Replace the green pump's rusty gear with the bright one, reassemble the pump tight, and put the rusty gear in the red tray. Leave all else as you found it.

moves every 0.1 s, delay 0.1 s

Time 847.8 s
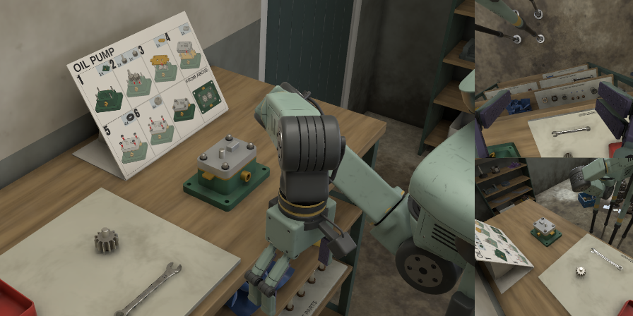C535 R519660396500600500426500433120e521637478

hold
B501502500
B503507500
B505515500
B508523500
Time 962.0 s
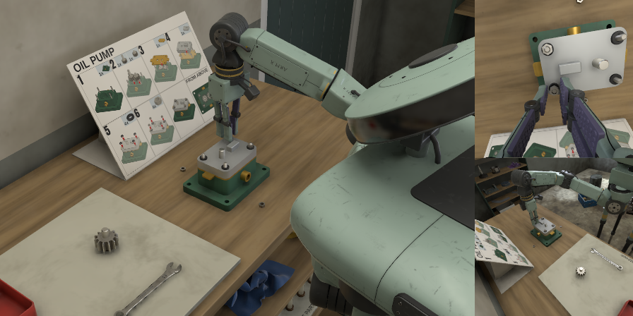C535 R493685541500600500431500428019e568656502

R501500500500535500500
R501500500500551500500e503488495
R500500500500557500500
R500499500500556500500
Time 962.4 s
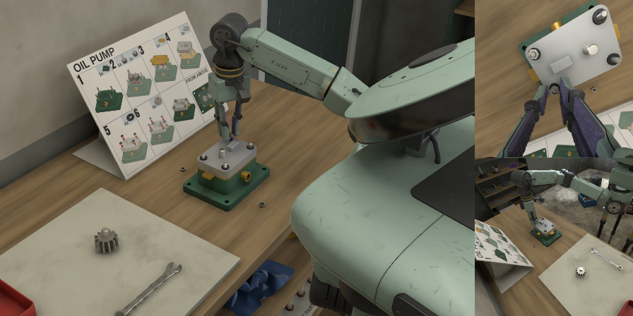C535 R493685541500600500406500465019e569654501

R500500500500557500500
R500500500500556500500
R500500499500558500500
R500499499500557500500
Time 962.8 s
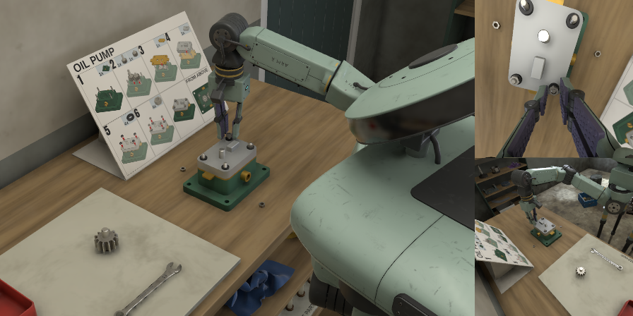C535 R493685541500600500411500545019e569648499

R500500500500556500500e501483491
R500500500500556500500e500492496
R500499500500557500500e500498499
R499500500500557500500e500500500
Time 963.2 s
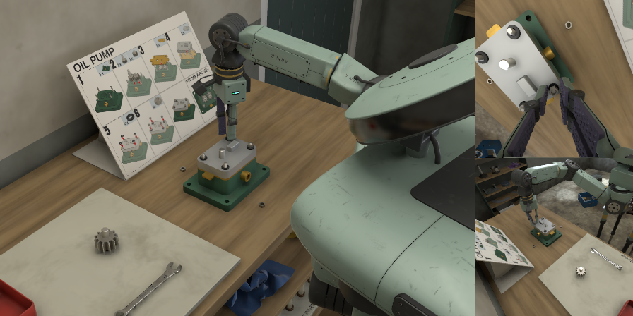C535 R493685541500600500473500596019e569643497

R500500500500557500500e501501500
R500500500500553500500
R500500500500545500500e500501500
R500500500501531500500e500506503
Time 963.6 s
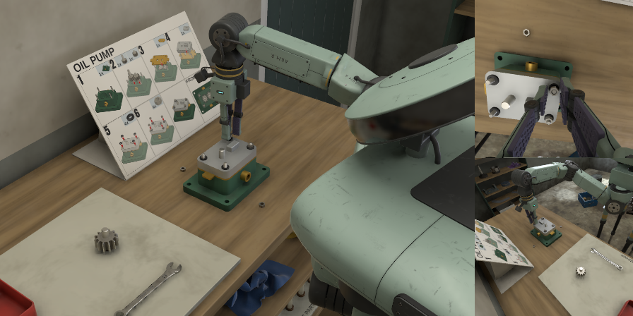C535 R493685541500600500552500585019e569643496

R500500500500515500500
R500500500500504500500
hold
hold
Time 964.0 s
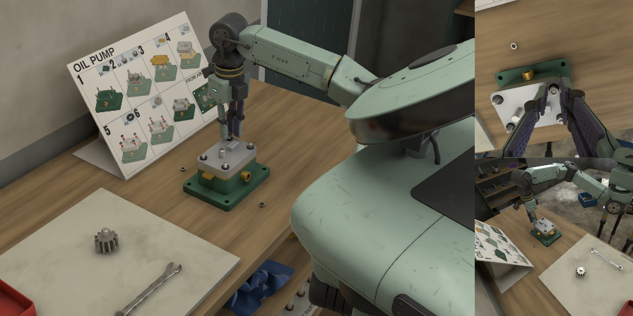C535 R493685541500600500574500567019e569644497

R500501501500501500500
R500501500500501500481
R500500500500501500500
hold
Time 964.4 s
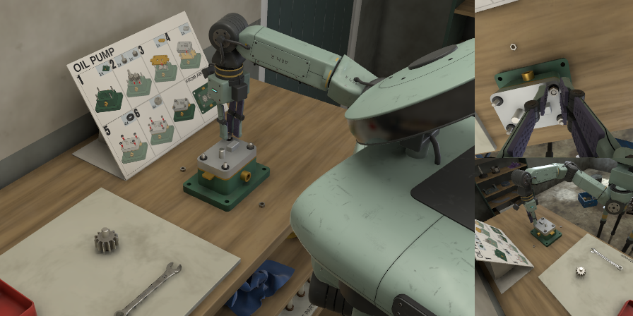C535 R493685541500600500574500567019e569644497

R500500500
hold
hold
hold
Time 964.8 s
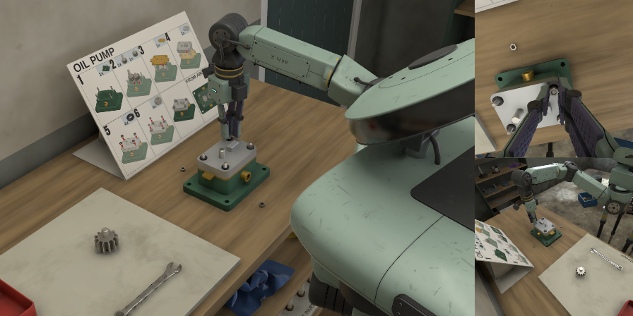C535 R493685541500600500575500566013e569644497

hold
hold
hold
R500500500500496500500
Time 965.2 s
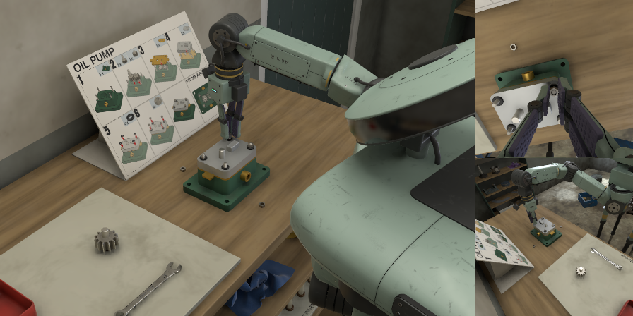C535 R493685541500600500575500566012e569644497

R500500500500477500500
R500500500500456500500
R500500500500446500500
R500500501500443500500
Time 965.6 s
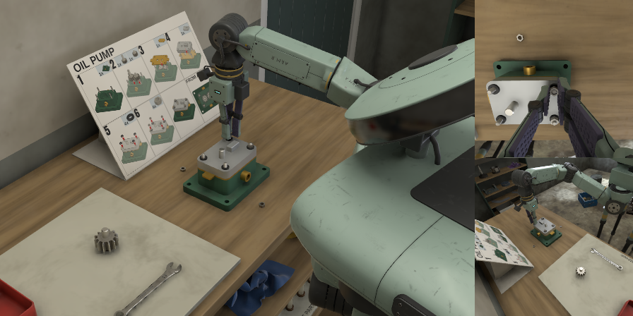C535 R493685540500600500550500587011e569647498

R500500501500443500500
R500500501500444500500
R500500501500443500500
R500500501500444500500e500499500
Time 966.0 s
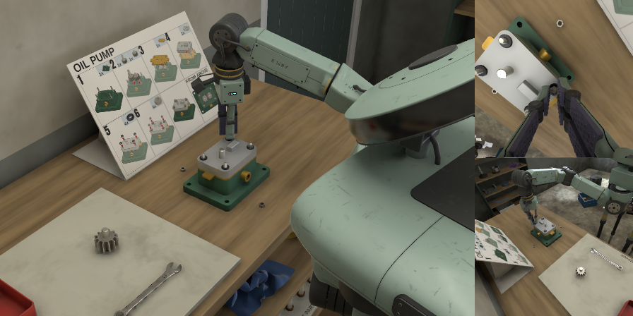C535 R493685540500600500470500595011e569652501

R500500501500443500500
R500500501500444500500e499501501
R499500501500444500500e500496498
R499500501500447500500
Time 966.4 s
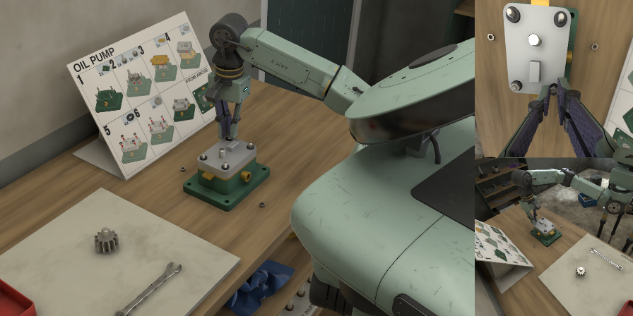C535 R493685540500600500409500542011e569653501

R499500501500457500500
R500500501500471500500
R500499501500485501500
R500498501
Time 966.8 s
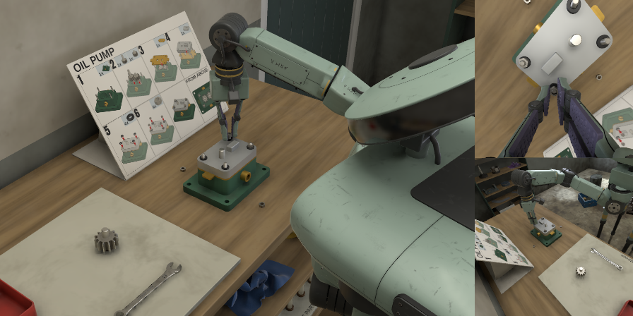C535 R493685541500600500402500481011e568654501

hold
hold
R499500500
hold
R499499500
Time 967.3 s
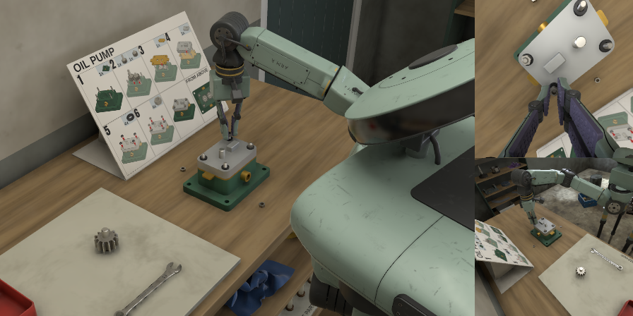C535 R493684541500600500403500477011e569654501

R500495500
R499491500500501500500
R497489501500508500500
R494491502500517500500
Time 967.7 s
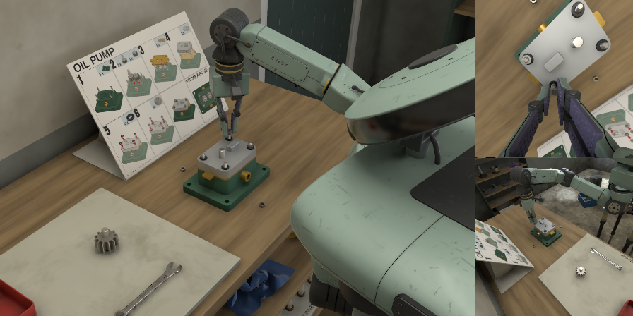C535 R493682541500600500402500478011e568653501

R487493504500528500500
R480495506500536500500
R474497508500544500500
R473499509501548500500
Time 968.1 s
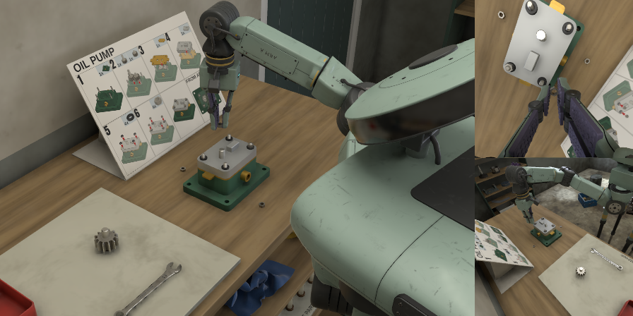C535 R486679543500600499403500523011e562649501

R473503509501549500500
R473507509501550500500
R478516507501551500500
R485523505501550500500
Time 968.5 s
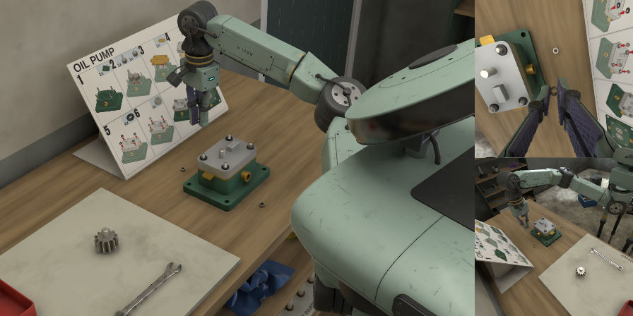C535 R475681547500600500443500582011e550646502

R492528503500550501500
R496529502500550501500
R499531501500548501500e507502501
R500531500500544500500
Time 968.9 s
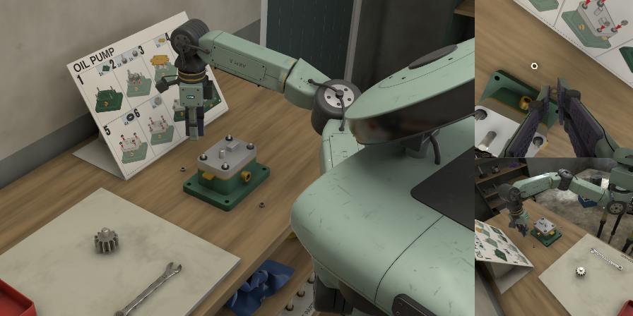C535 R471693548500600500512500599011e548648503

R500530499500527500500
R500529500500510500500
R500523501
R500516500
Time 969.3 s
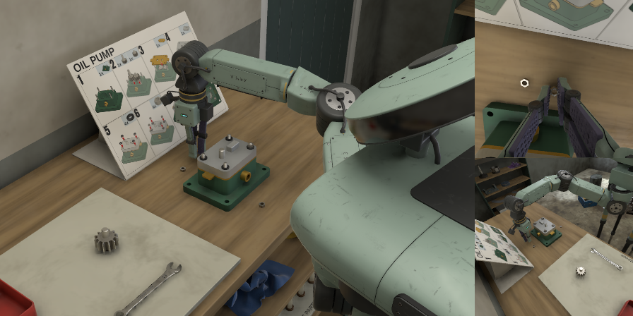C535 R472706548501600500544500590011e550651503

R500507500
hold
hold
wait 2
R500500500500500500511
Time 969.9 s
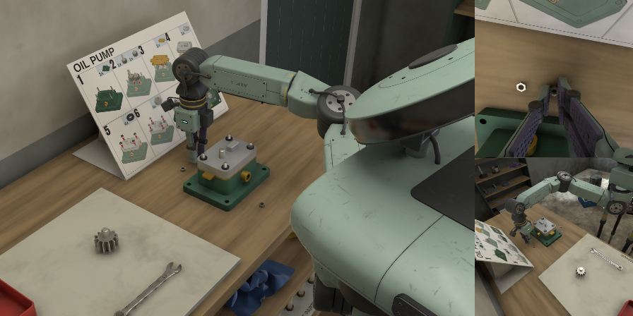C535 R471709548500600500543500590011e550653504

hold
hold
hold
hold
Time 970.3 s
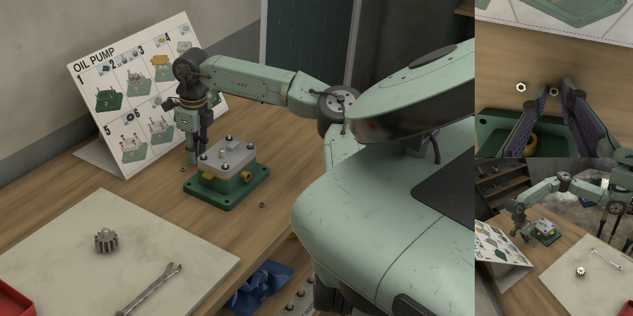C535 R471709548500600500543500590022e550653504

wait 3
R500493500
R500485500500503500500
R500475500500515500500
R500468500500530500500
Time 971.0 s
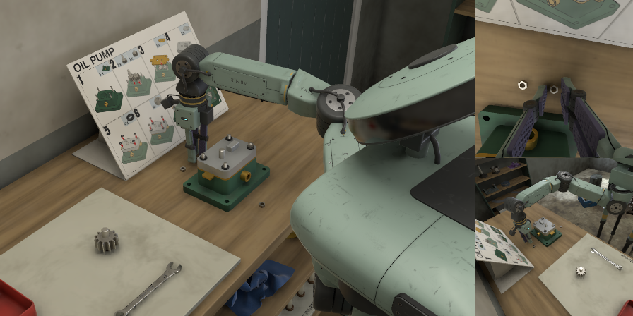C535 R472706548500600500545500589022e550651504

R500461499500541500500e493486495
R502458498500547500500e495487494
R509460496500549500500e502483492
R517464492500550500500e512485492
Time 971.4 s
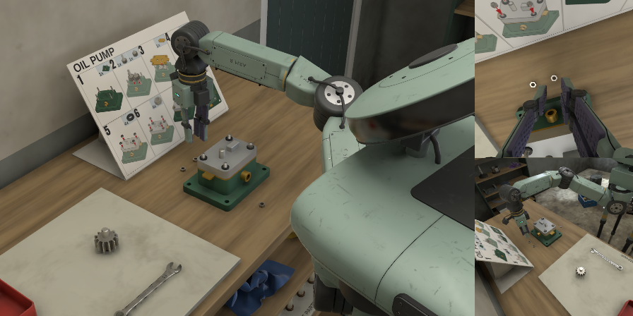C535 R472690548500600500585500553022e548645501

R529476487500551500500e528493494
R537491483500551500500e540498494
R541498482499550500500e545503494
R541499481499550500500e544500490
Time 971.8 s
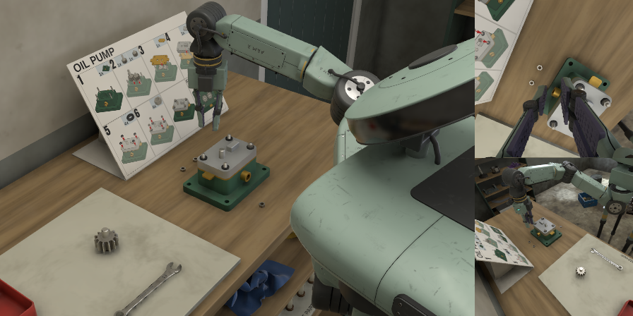C535 R483680542500600501598500482022e559641498

R540501482499548500500e541503489
R536501483499544499500e536502488
R530502486499537499500e529499487
R522501489499527500500e521500490
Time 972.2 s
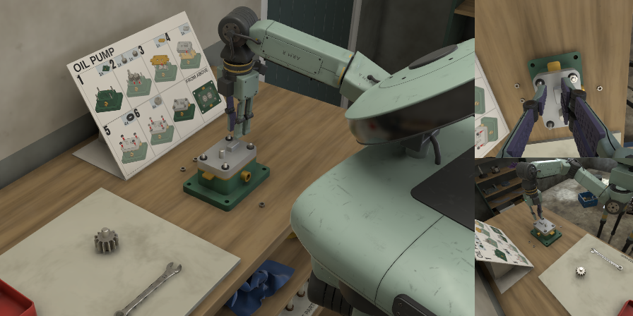C535 R499679535500600501564501423022e577641493

R513501494499515500500e512503496
R505500498499506500500e504503500
hold
hold
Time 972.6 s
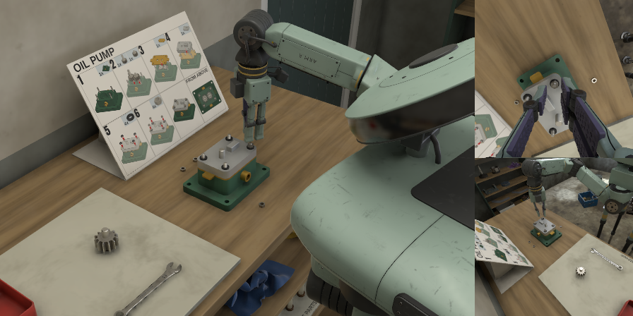C535 R506679532500600500542500409022e583642490

R500508500500499499500
R500515501500498500500
R500517501
R500513500
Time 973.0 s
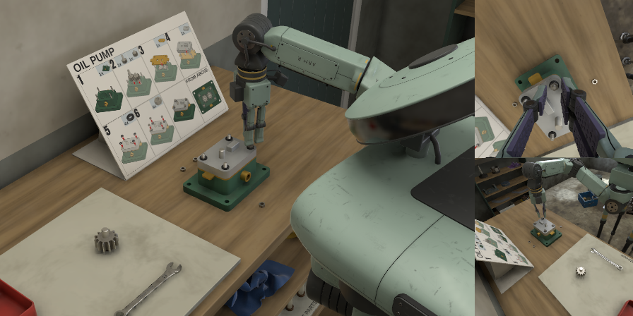C535 R505683532500600500543500410022e583643491

R500507499
R500502500
hold
R500500500500500500478
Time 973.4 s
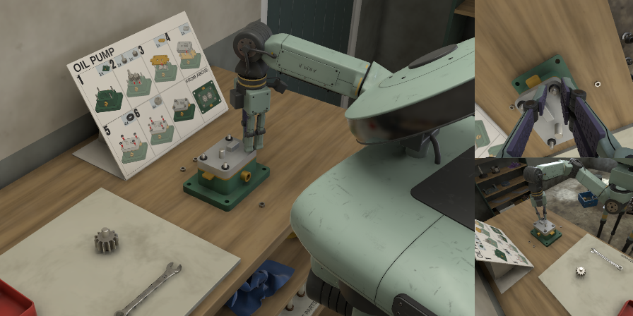C535 R505686532500600500543500410022e584645491

R500500500
hold
hold
hold
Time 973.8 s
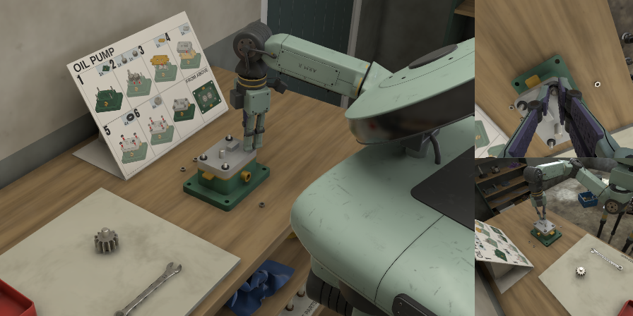C535 R506686532500600500543500410013e584645491

hold
hold
hold
hold
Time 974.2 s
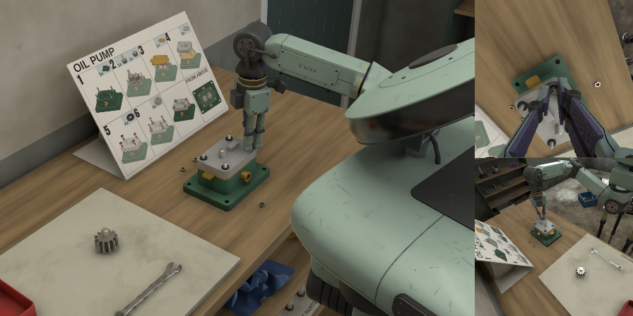C535 R506686532500600500543500410011e584645491

hold
R499500500500478500500
R499500500500455500500
R499500500500445500500
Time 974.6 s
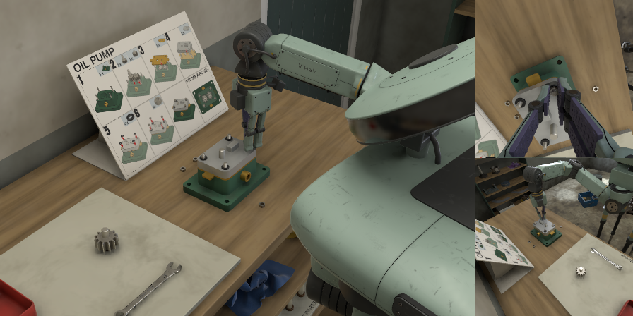C535 R506686532500600500561500421011e584646492

R499500500500444500500
R499500500500444500500
R500500500500444500500e500505502
R500500500500444500500
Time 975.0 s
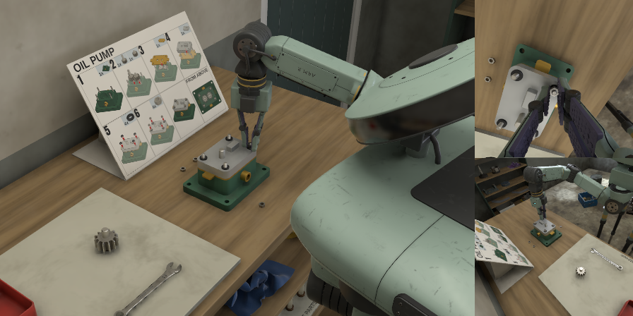C535 R505686532500600500599500489011e583652495

R500500500500444500500e500497499
R500500500500444500500
R500500500500445500500e500498499
R500499500500444500500e500498499
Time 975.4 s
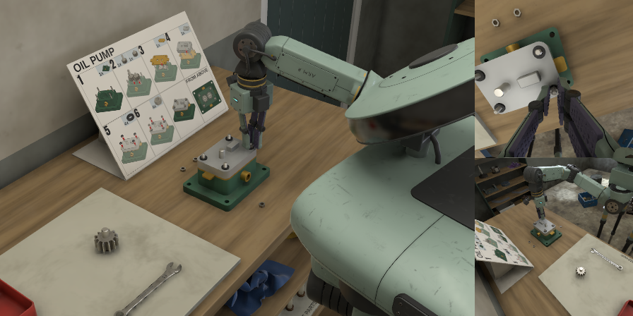C535 R506686532500600500576500565011e583653495

R500500500500445500500e500500500
R500499501500445500500e500498499
R500499501500447500500
R500500501500459500500e500502501
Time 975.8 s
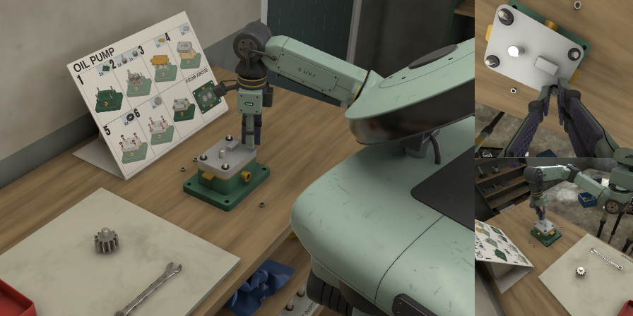C535 R506686532500600500505500600011e584652495

R500500501500471500510e501493497
R499500501500486500508
hold
R500500500
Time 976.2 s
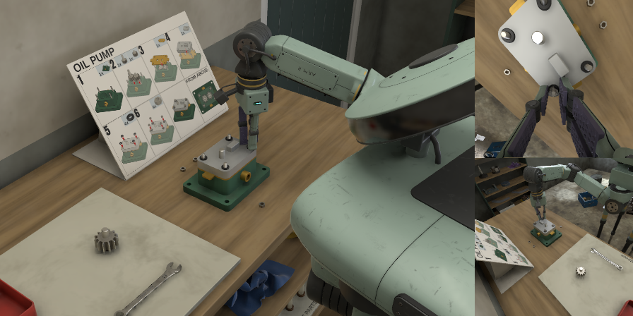C535 R505686532500600500469500595019e584651495

R501499499500504500500
R500499499500523500500
R500500500500544500500e502483491
R500500501500556500500
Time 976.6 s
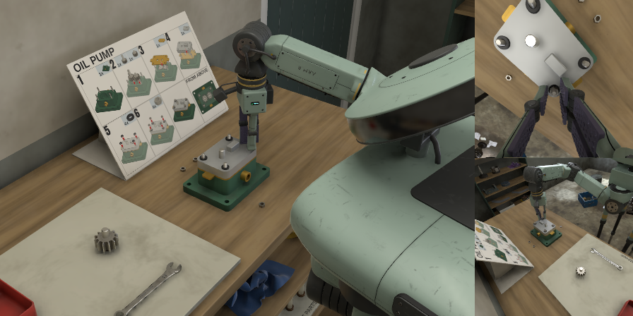C535 R505686532500600500491500600019e584650494

R500500500500556501500
R499500500500556501500e501495497
R500500500500558500500e500499500
R500500500500558500500e499503502
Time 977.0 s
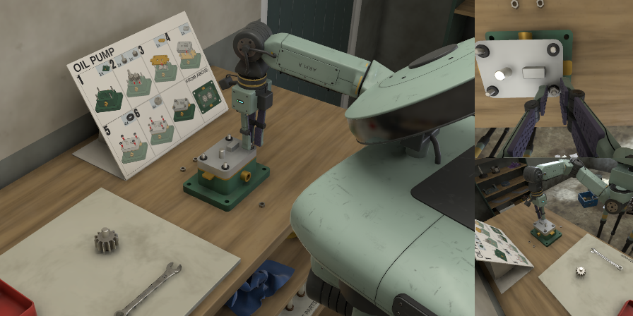C535 R505686532500600500568500573019e584643491

R500500500500556500500e500499499
R500500500500556500500e499501501
R500500501500556500500e499498500
R500500501500556500500e500501501
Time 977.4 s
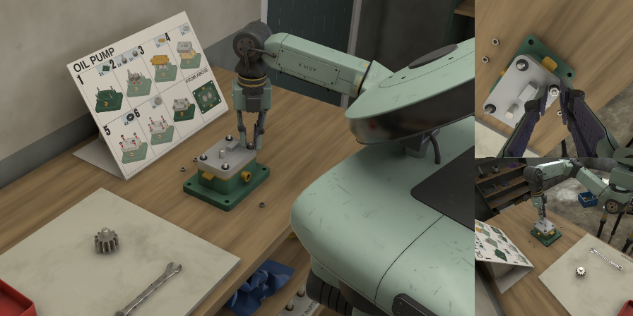C535 R505686532500600500600500499019e584644491

R500500500500556500500e499498499
R500500500500557500500e500501500
R500500500500558500500e500499499
R500500500500556500500e500501501
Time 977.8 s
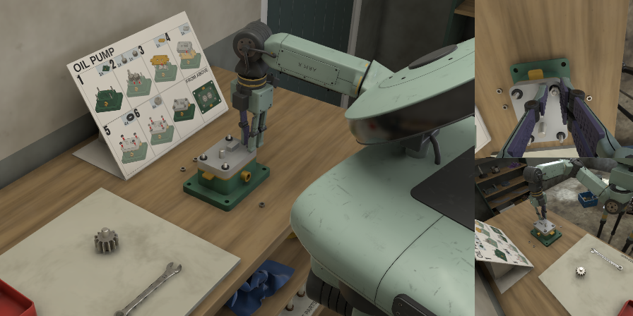C535 R505686532500600500566500425019e584644491

R501500500500553500500
R500500500500543500500e500496498
R500500500500529500500e500505503
R500500500500514500500
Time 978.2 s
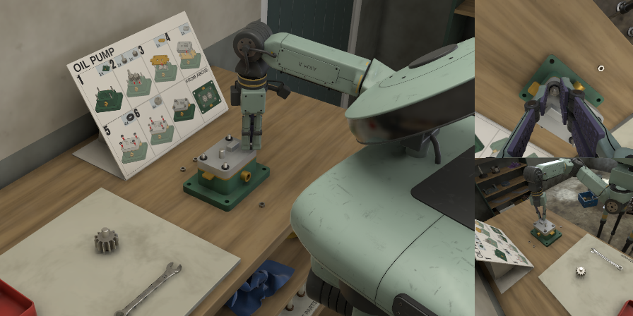C535 R505686532500600500503500400019e584642490

hold
hold
hold
R500500500500500500481
R500500500
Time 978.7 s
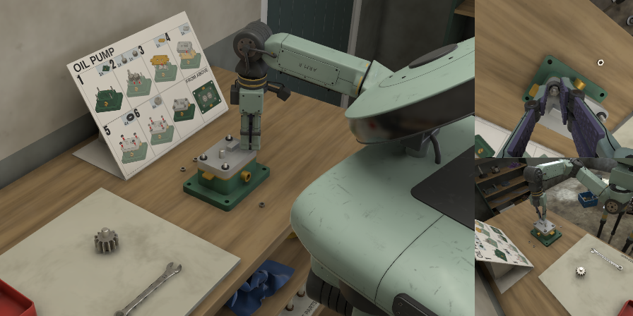C535 R506686532500600500495500400019e584644491

hold
hold
hold
hold
